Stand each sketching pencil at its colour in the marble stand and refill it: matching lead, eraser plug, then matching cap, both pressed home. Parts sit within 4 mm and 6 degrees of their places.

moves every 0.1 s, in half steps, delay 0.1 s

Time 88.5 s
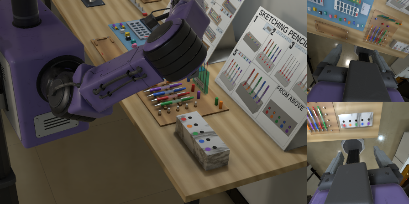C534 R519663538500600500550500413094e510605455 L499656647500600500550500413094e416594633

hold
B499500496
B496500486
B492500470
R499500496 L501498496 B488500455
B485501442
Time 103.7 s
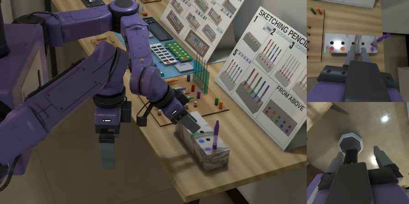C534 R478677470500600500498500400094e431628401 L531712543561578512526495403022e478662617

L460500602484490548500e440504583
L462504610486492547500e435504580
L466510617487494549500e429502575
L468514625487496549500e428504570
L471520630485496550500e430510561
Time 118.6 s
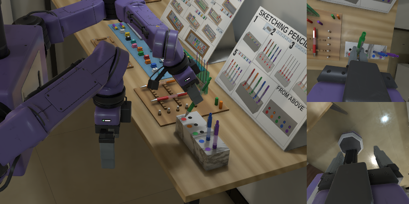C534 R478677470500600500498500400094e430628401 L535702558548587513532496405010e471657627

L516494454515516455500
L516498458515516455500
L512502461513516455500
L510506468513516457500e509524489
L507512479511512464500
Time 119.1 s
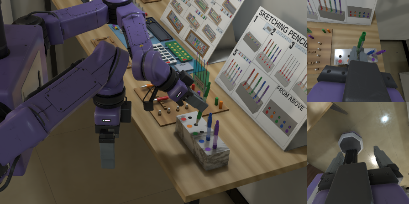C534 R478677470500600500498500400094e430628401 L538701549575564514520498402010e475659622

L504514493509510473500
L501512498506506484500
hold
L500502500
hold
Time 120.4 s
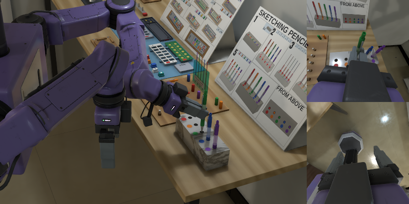C534 R478677470500600500498500400094e431628401 L539706547585550513514500401010e476663621

L500560500
L500548500
L498536501
L500520500
L500510500
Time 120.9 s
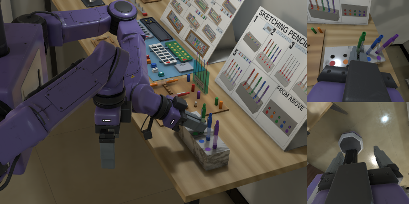C534 R478677470500600500498500400094e431628401 L539717547585550513514500401010e477667620

hold
hold
L500502500500500500512
hold
L500500500
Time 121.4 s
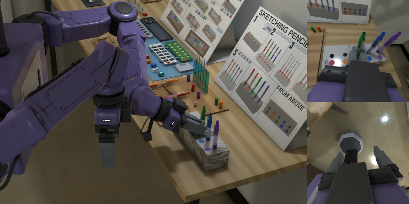C534 R478677470500600500498500400094e431628401 L539718547586550512514500401023e477667619

hold
L494496500497498505500
L483492498495496512500
L467488501492494523500e494492510
L453486509488492532500e487488522
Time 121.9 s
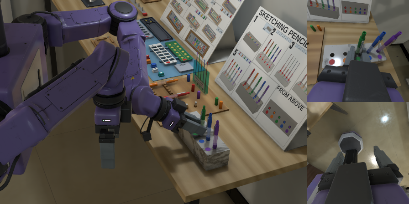C534 R478677470500600500498500400094e431628401 L538718547584552513515499401022e477667620

L446488529486490539500e476486540
L447494558485488544500e462482558
L451502580484488546500e447484572
Re498498501 L452506590484486546500e434486578
L451506592484486546500e429492573
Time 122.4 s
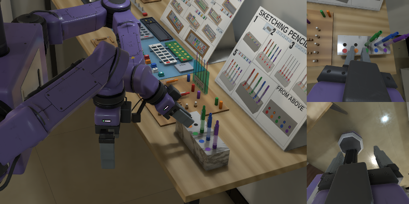C534 R478677470500600500498500400094e431628401 L528716554566574512523495403022e470664629

L451504592484488546500
L453504592484488546500
L455504593484488546500
L456504597484490546500
L459504598484490548500
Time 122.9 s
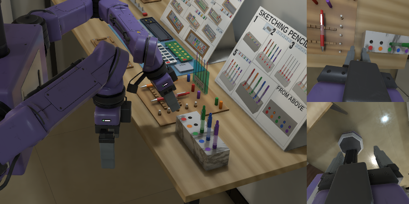C534 R478677470500600500498500400094e430628401 L518717574537593506534492406022e455662643

L464504603484492548500
L466504605484494548500
L472506609484496548500
L479506612484498548500
L484506616486500547500
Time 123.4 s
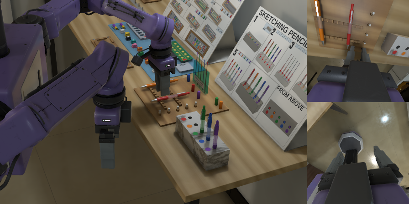C534 R478677470500600500498500400094e430628401 L510718595504600495541494409022e442662651

L489506619486504547500
L492508614486504547500e523506492
L491514604484504548500e536510486
L493522579487504543500
L494530547489504534500
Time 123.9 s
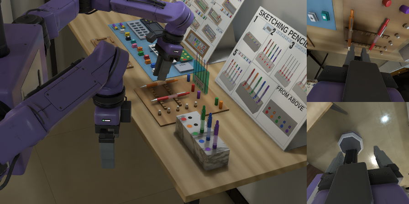C534 R478677470500600500498500400094e430628401 L507719619470594484541498409022e443663650

L495528518494504524500
hold
L498506501
hold
hold
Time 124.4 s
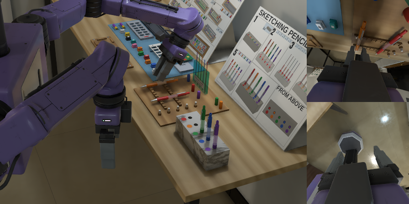C534 R478677470500600500498500400094e430627401 L506724625454586480539500408022e449664647

hold
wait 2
L500512500
L500524500
L500540500
L500542500
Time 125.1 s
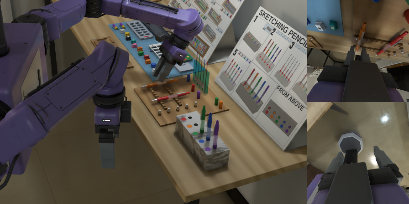C534 R478677470500600500498500400094e430627401 L506725625454586480539500408022e449664647

L500532500
hold
hold
hold
L500500500500500500478
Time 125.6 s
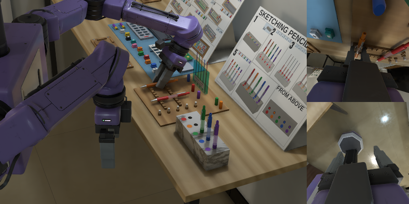C534 R478677470500600500498500400094e430627401 L506731625454586480539500408022e450666646

hold
hold
hold
L500498500501500498500
L502484499504500491500
L506468498505498482500
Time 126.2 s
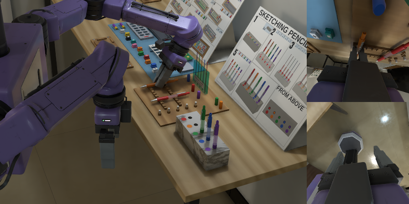C534 R478677470500600500498500400094e430627401 L506731625454587481539500408010e450666646

L514452492509498471500
L522448483513500463500
L532450473515500456500
L538458465515500456500
L543460459515498455500
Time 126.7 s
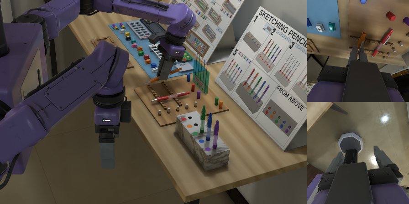C534 R478677470500600500498500400094e430627401 L510722622476596488539498408010e443663650

L544462457515500455500
L543462453514500453500
L542462449514502453500
L539462439514502453500e497502503
L539464431516504452500e506504498
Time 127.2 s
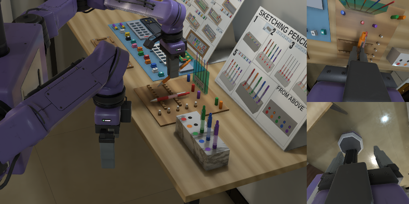C534 R478677470500600500498500400094e430627401 L520714613510599499538495408010e440662651

L536468420516506452500
L535470409515508455500
L533472400515508455500
L531474392515510455500
L526476383515512455500e563502466
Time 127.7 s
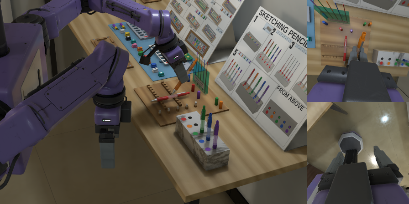C534 R478677470500600500498500400094e430627401 L527707594543590509532494406010e444661650

L524476377515514455500
L523476371515514455500
L525478371515514455500
L522482376516514454500e587506422
L519488389515512456500e574512430
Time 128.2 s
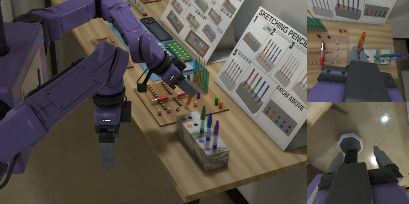C534 R478677470500600500498500400094e431627401 L533702568571569513522496402010e460661640

L513502426513510463500e550520449
L508510462509508473500
L503512489506506484500
hold
hold
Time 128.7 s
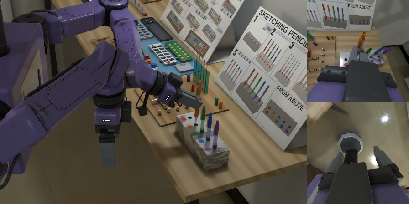C534 R478677470500600500498500400094e430627401 L535703555585551513515500401010e470664630

hold
hold
hold
hold
L499510502499500498500
L499520502
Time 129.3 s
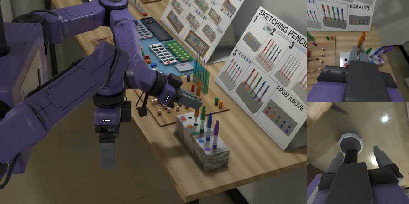C534 R478677470500600500498500400094e430627401 L535703556585551512514500401010e470664630

L498538501
L500550500
L500558500
L500560500
L500548500
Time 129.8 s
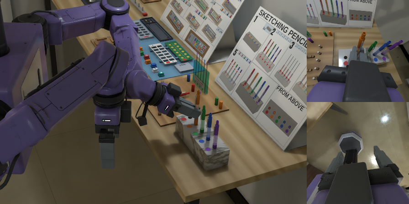C534 R478677470500600500498500400094e430627401 L535712556586550512515500401010e470667629

L500536500
L498520501
L498510501
hold
hold
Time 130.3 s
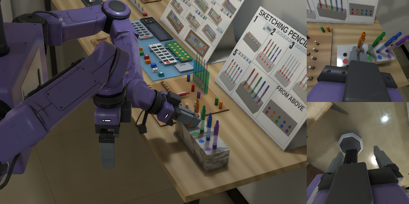C534 R478677470500600500498500400094e430627401 L535718556586550512514500401010e470670628

L500500500501500502512
hold
L500500500
hold
L489494499499500502500e497504503
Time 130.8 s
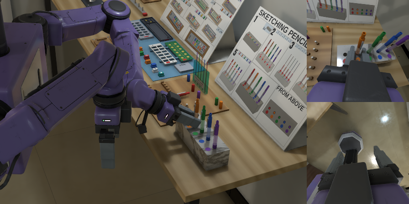C534 R478677470500600500498500400094e430627401 L535718556585551512514500401022e470670628

L472486495497498511500e497500503
L458480497494494522500
L457480501490490532500
L465484508488488541500
L475488513487488545500
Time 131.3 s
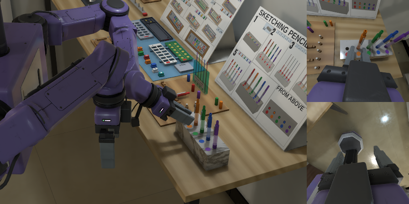C534 R478677470500600500498500400094e430627401 L529715556578562513518498402022e470669630

L479490516486488547500
L482490517485488545500
L484492523485488545500e487482514
Re501500502 L484496531486490547500e484490517
L484500542486492547500e479498522
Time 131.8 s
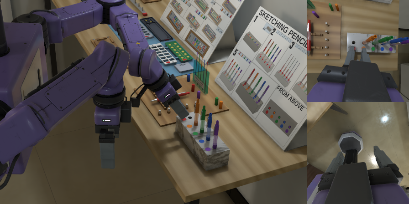C534 R478677470500600500498500400094e430627401 L524713559552585511527496404022e468663632

L484504554486492547500
L483508565486492547500
L483510573486494547500
L485510581485494545500
L485512589485496545500e464506528
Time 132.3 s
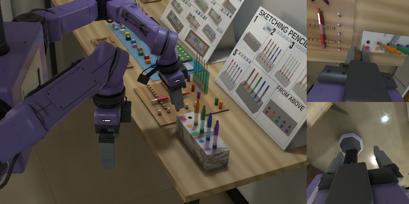C534 R478677470500600500498500400094e430627401 L521714572519598503534497406022e462662638

L485516597484496546500e468510525
L484518602484498548500e475512521
L485516604484496548500
L485516604486498547500
L486518591485498545500
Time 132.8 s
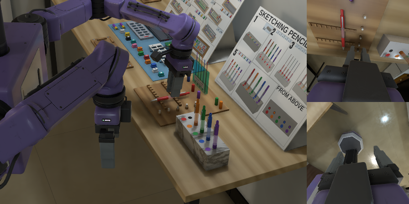C534 R478677470500600500498500400094e430627401 L518718593485598491537498407022e456664643

L486524570485498545500
L489530542486496541500
L493528521490498532500
L495520505493498521500
L498510501497500511500
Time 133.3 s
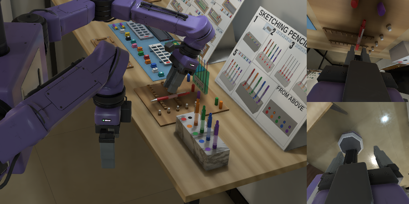C534 R478677470500600500498500400094e430627401 L515723605457588481539499408022e459664641

L498504499
hold
hold
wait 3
L500512500e500510500
L500526500e503520497
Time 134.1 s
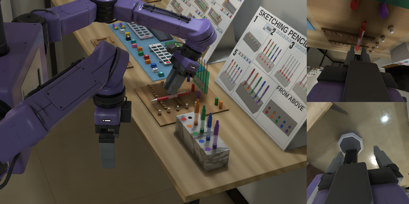C534 R478677470500600500498500400094e430627401 L515724604454587480539500408022e460665639

L500540500
L500542500
L501532502
L500516500
L500504500500500500500
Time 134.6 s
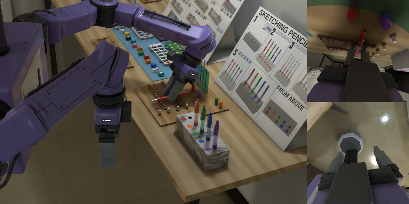C534 R478677470500600500498500400094e430627401 L515731605454587480539500408022e461669639

hold
hold
L500500500500500500478
hold
hold
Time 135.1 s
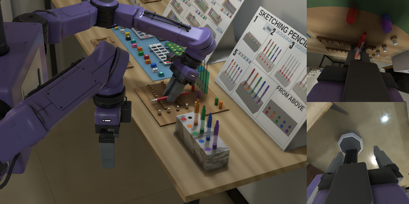C534 R478677470500600500498500400094e430627401 L515731605454587480539500408011e461669638

hold
L500498500
L502488499502500493500
L504476501506502484500
L508464498509502471500
L511456493510504462500
L514460482513504455500
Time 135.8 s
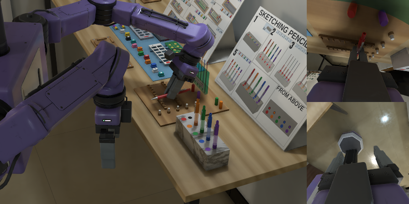C534 R478677470500600500498500400094e430627401 L516728605461590483539499408010e458667641

L517466472512506453500
L519472464512504453500e470498519
L520472461512504453500e478500512
L520472459515504455500e480500512
L520472459514506453500e482498509
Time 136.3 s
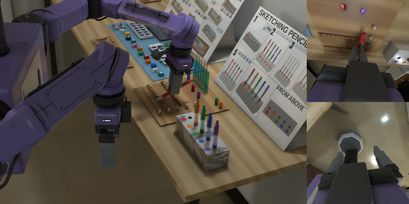C534 R478677470500600500498500400094e430627401 L519721599493599493535496406010e451665646

L519472457514506453500
L521470457512506453500
L521468455512506453500
L520468451512506453500
L519468447514508453500
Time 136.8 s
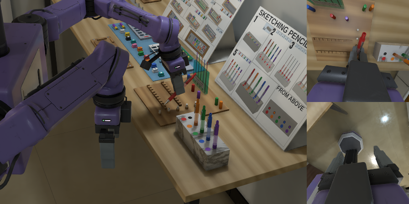C534 R478677470500600500498500400094e430627401 L524715590527596503529494405010e449664647

L518466443514508453500
L519466441514508453500
Re500500500 L518464437513508455500e530508481
L518464437513508455500e535514476
L517462435512508453500e540514471
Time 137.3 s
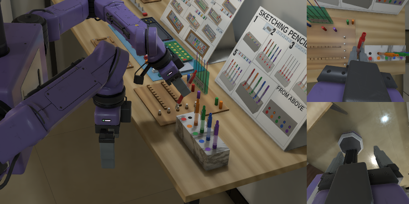C534 R478677470500600500498500400094e430627401 L528708578558581510522496403010e453664645

L516466436514508453500
L515472440513508455500
L509490458510506462500
L506506478509506471500
L502512493
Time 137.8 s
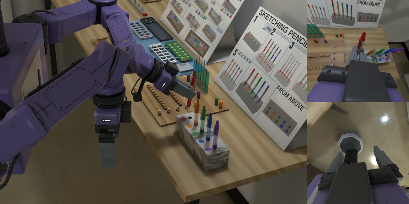C534 R478677470500600500498500400094e430627401 L531701565581557512516499401010e461667639

hold
L500504500501500498500
hold
hold
hold
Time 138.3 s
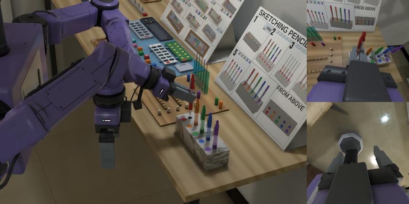C534 R478677470500600500498500400094e430627401 L532703564586550512514500401010e461669638

hold
L500508500
L500518500
L500536500
L501548502
L499558502
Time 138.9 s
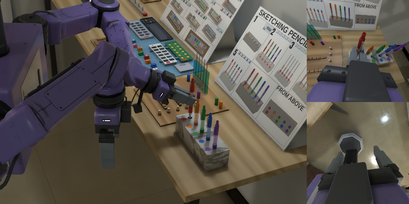C534 R478677470500600500498500400094e430627401 L532707564586550513514500401010e462670638

L498560501
L498550501
L498538501
L500520500
hold
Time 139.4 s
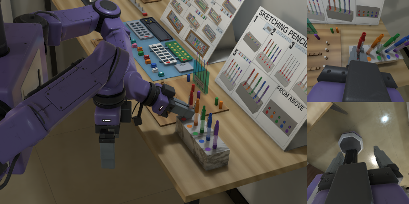C534 R478677470500600500498500400094e430627401 L532717565586550513514500401010e462673637

hold
hold
L500500500500500500510
L500500500500500500508
hold
hold
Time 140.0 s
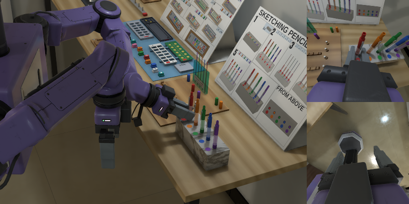C534 R478677470500600500498500400094e430627401 L532718565586550513514500401020e462674637

L496498499
L479490498502504506500e491500506
L462480496504506514500e489492511
L459480503507510525500e484480517
L468484511511514534500e482470519
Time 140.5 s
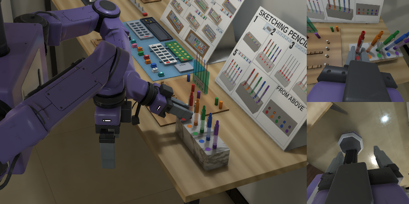C534 R478677470500600500498500400094e430627401 L529717564585552512513501401018e461674638

L482490519513516540500e481470520
L493494529512516544500
L506490546509510547500
L517482562505504548500
L529470583499496548500
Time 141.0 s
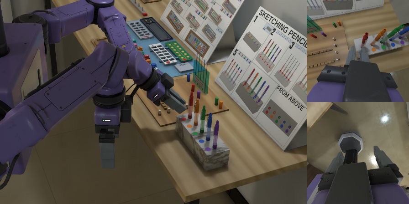C534 R478677470500600500498500400094e430627401 L525714569568573509501512401018e457667642

L539462597494488545500
L549456609491480542500e489480507
L551452612488476539500
L554452614487472535500
L554450614486470533500
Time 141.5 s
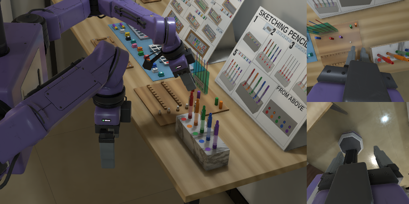C534 R478677470500600500498500400094e430627401 L533707589540591510506508401018e454662644

L556450613486470533500
L555450611486470531500e539480469
L548464599486468531500
L536482579488470530500
L521502548488474526500
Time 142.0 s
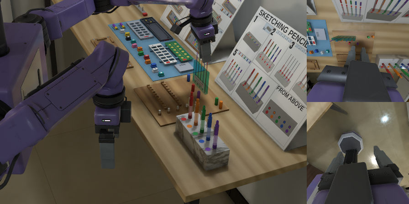C534 R478677470500600500498500400094e430627401 L545696613514599505526501404018e460657639

L508518523493480521500
L502518506497486511500
hold
hold
L500500500500500500500
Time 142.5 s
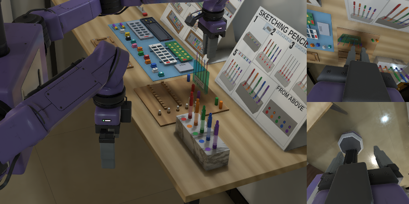C534 R478677470500600500498500400094e430627401 L547698619500600500539500408018e466656634

hold
L500500500
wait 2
L498500501500500500491
hold
L500500500
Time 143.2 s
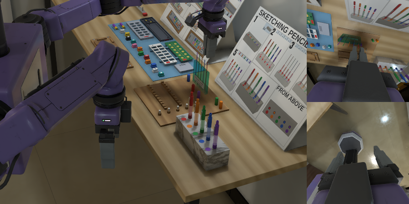C534 R478677470500600500498500400094e430627401 L547698619500600500539500408009e466656634

hold
L501506498
L501520496
L500536494
L501548496
L501544498
